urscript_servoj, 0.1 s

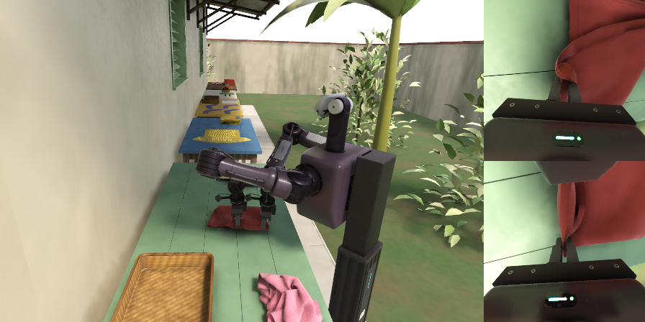R joints 104 -11 -110 106 -72 1 165, 318 80 847, 15 -7 -99, 65 -74 15, 7. L joints 112 44 -127 120 -55 1 23, 418 150 847, 7 -14 -99, 65 -74 15, 13. Torso joints 681. Base. Camera -451 1049 1625, 65 -68 -35, -72 -70 3
servoj([1.8231, -0.1962, -1.9172, 1.8553, -1.2557, 0.0214, 2.8736]) # right
rq_move(238) # right
servoj([1.9512, 0.7629, -2.2227, 2.0908, -0.9545, 0.0247, 0.4008]) # left
rq_move(226) # left
set_torso([0.681])
set_base([0.000, 0.000, 0.0000])

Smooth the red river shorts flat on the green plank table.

servoj([1.8071, -0.2214, -1.9363, 1.8370, -1.2515, 0.0063, 2.8845]) # right
servoj([1.8959, 0.7976, -2.1912, 2.0926, -0.9622, -0.0232, 0.3695]) # left
rq_move(240) # left
set_base([0.000, 0.000, 0.0002])
